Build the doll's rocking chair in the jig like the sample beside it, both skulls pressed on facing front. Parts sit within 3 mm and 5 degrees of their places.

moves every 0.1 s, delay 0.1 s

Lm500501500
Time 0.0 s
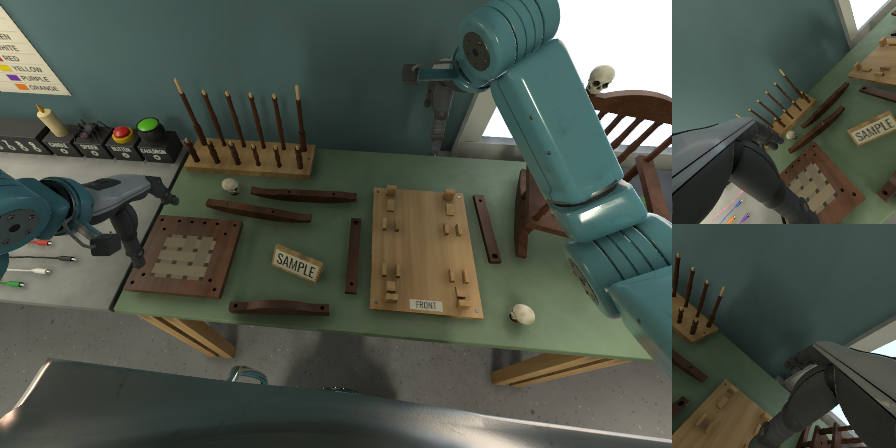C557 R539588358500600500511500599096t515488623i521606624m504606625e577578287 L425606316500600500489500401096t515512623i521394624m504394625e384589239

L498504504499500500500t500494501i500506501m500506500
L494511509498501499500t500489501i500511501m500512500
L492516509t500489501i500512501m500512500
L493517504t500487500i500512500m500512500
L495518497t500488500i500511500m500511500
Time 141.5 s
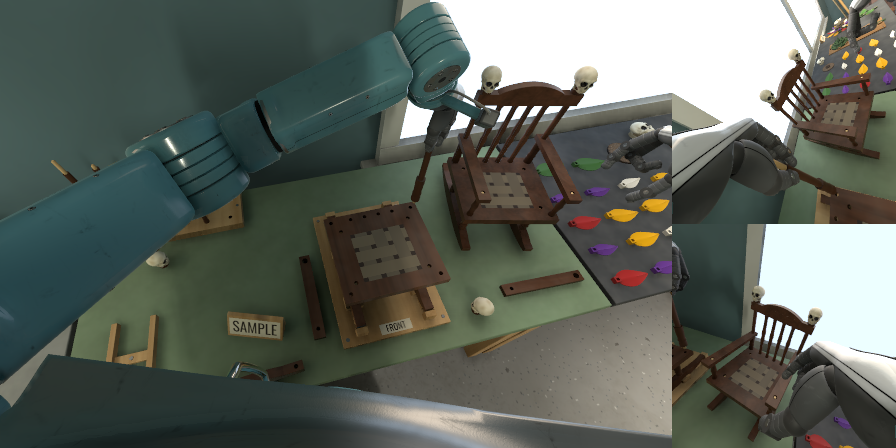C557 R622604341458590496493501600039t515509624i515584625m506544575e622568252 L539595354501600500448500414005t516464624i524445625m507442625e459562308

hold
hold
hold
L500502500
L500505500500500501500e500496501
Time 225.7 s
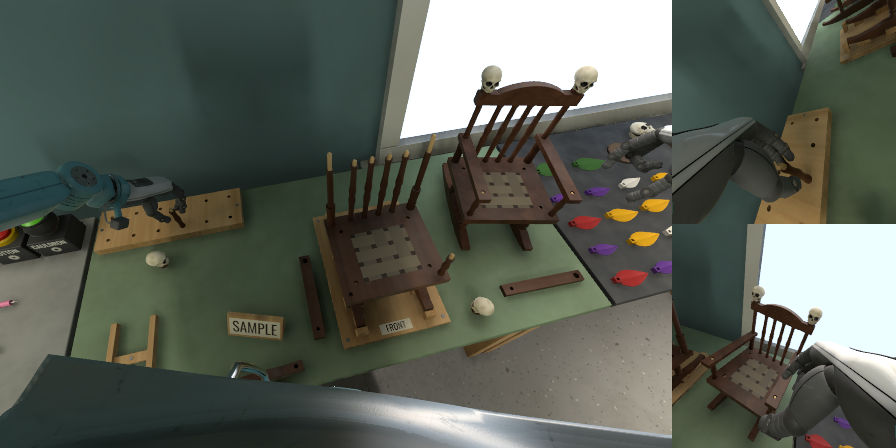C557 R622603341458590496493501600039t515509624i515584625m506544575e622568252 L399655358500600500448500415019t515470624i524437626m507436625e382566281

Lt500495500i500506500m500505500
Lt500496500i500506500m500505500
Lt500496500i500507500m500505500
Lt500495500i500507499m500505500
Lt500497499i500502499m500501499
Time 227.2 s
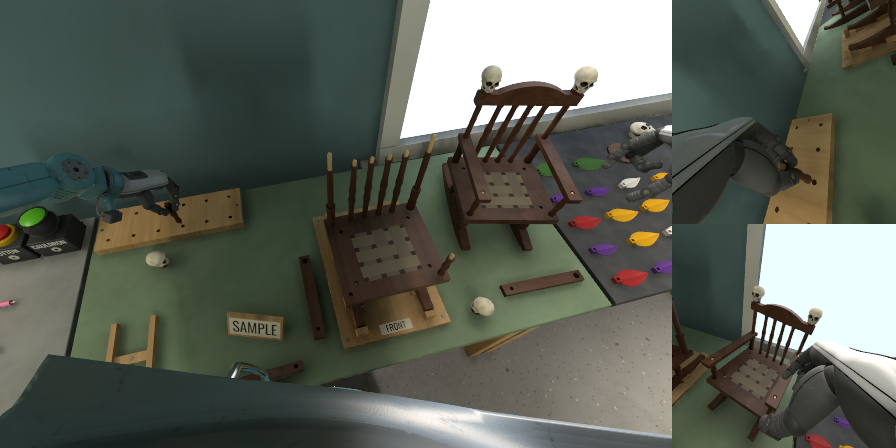C557 R622603341458590496493501600039t515509624i515584625m506544575e622568252 L399647358500600500447500415005t515464624i524445626m507442625e378560279

L519483490500503500500
L531485484500504500500
L541487479500506500500e494483498
L546490476500507500500
L547490475500506499500
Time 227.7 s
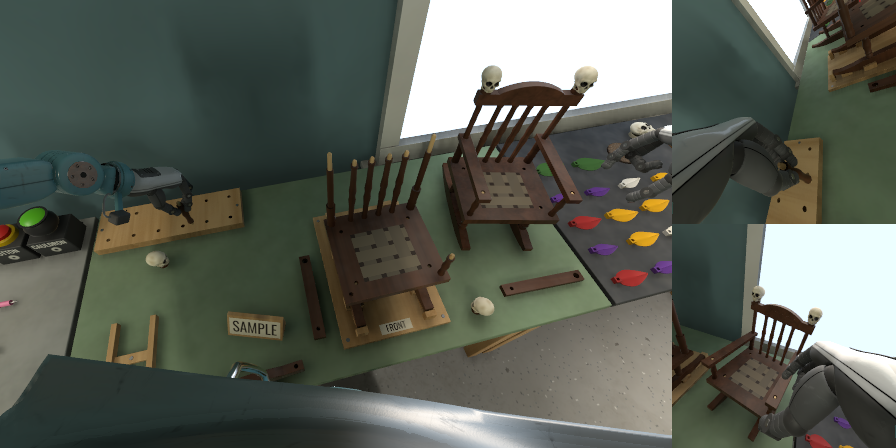C557 R622604341458590496493501600039t515509624i515584625m506544575e622568252 L414640350499600501441500419005t515464624i524445626m507442625e375553277

L548489474499506499500
L547489474499506500500
L547488475500506500500
L547488476500507500500
L547488476500507500500
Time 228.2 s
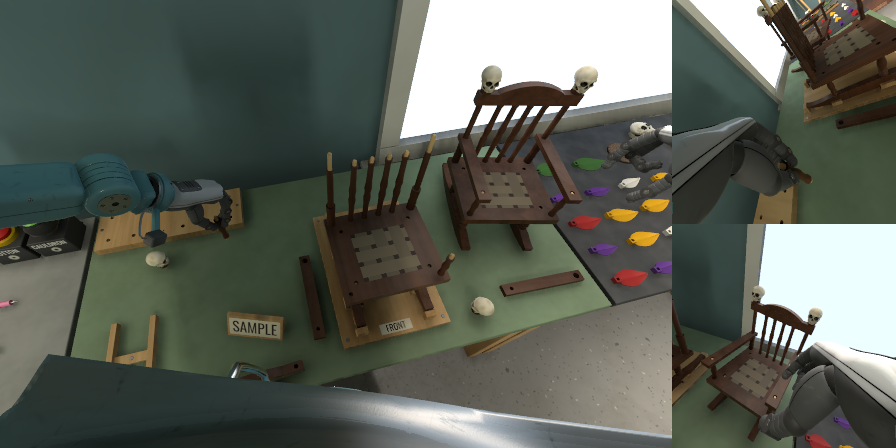C557 R622604341458590496493501600039t515509624i515584625m506544575e622568252 L439634337499600501432500427005t515464624i524445626m507442625e374552277

L547489475500506499500
L546489475499506499500e512507514
L546489475499507500500e516507518
L547490476500507500500e519510520
L548491475500507499500
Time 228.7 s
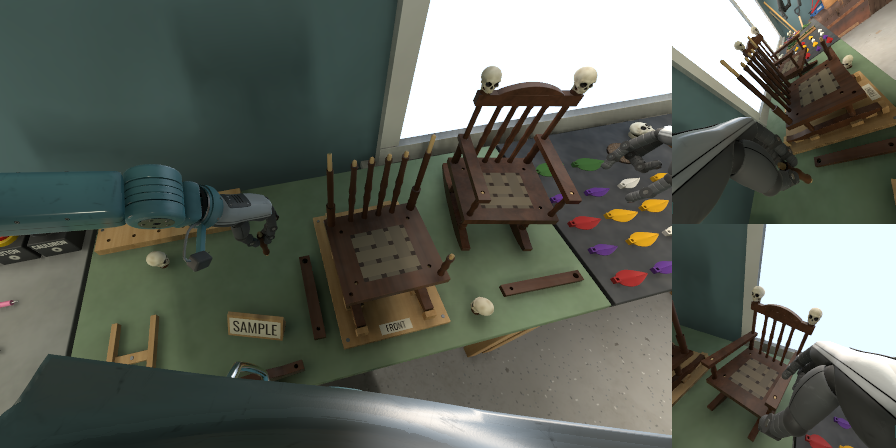C557 R622604341458590496493501600039t515509624i515584625m506544575e622568252 L464628324499600500424500436005t515464624i524445626m507442625e380556284

L547490475500507500500
L547489475500507500500
L547488475500506500500
L546488476500506500500e537510523
L543491477500506500500e539508521
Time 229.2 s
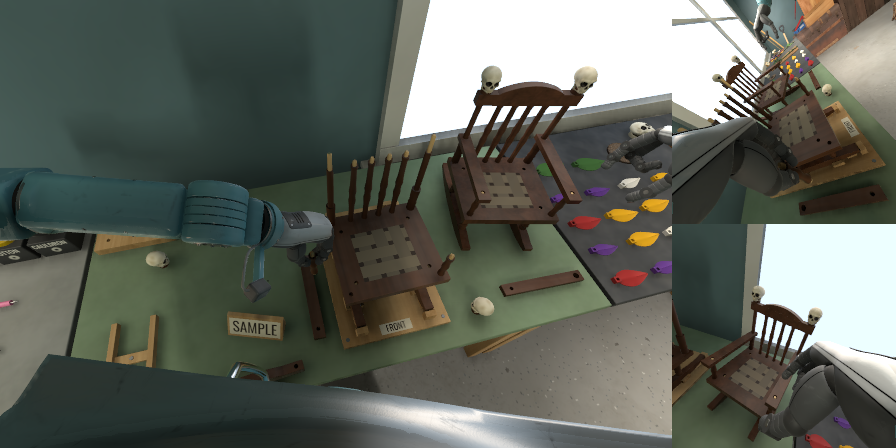C557 R622604341458591496493501600039t515509624i515584625m506544575e622568252 L492622309500600500416500446005t515464624i524445626m507442625e399565298

L538495480500505500500
L526501486499504499500
L515505492500503499500
L506507496
L502507499500501500500
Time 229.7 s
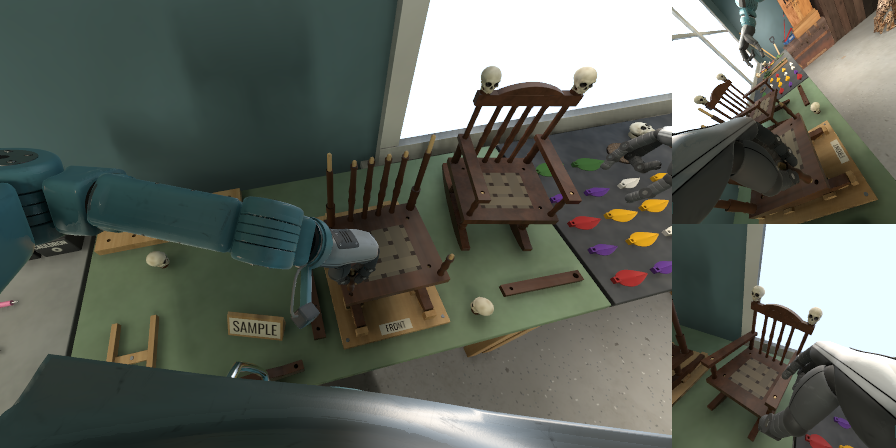C557 R622604341458590496493501600039t515509624i515584625m506544575e622568252 L505622303500600501412500452005t515464624i524445626m507442625e411569302

hold
hold
hold
L500504500
L500508500500500499500
L500509500
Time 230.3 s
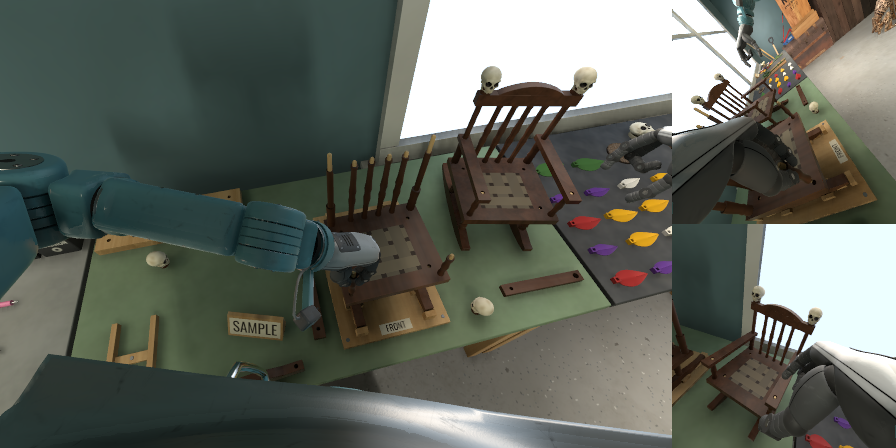C557 R622604341458590496493501600039t515509624i515584625m506544575e622568252 L505624303500600500412500452005t515464624i524445626m507442625e411570302

L499507500
L499506500
L500506500
L500506500
L500505500
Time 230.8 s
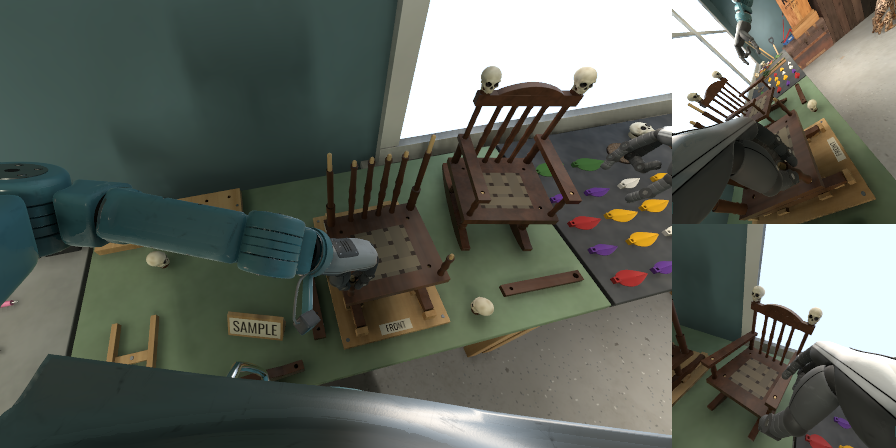C557 R622604341458590496493501600039t515509624i515584625m506544575e622568252 L505628303501600500412501452005t515464624i524445626m507442625e410572300

L500503500
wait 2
Lt500499500m500501500
Lt500501500i500500501m500500501
Li500499500m500499500
Lt500502500i500498500m500498500
Lt500502500i500497499m500497499
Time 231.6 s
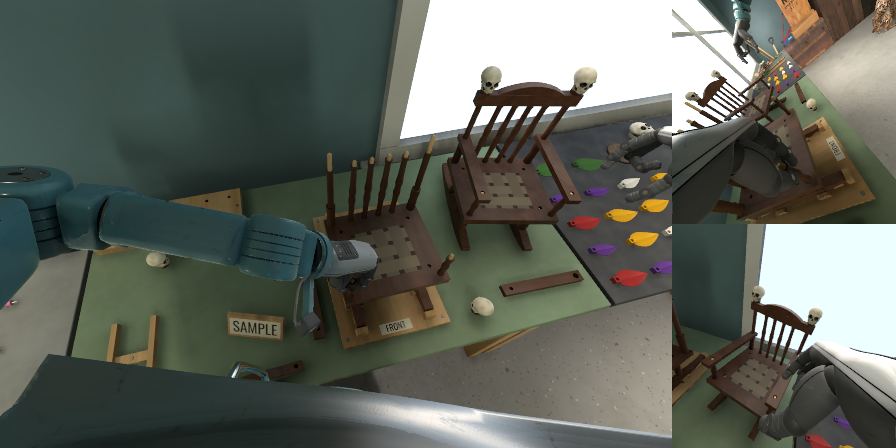C557 R622604341458590496493501600039t515509624i515584625m506544575e622568252 L505629303501600500412501452007t515465624i524445626m507442626e410573300

Lt500503500i500496500m500497500
Lt500508500i500489500m500492500
Lt500506500i500491500m500494500
hold
hold
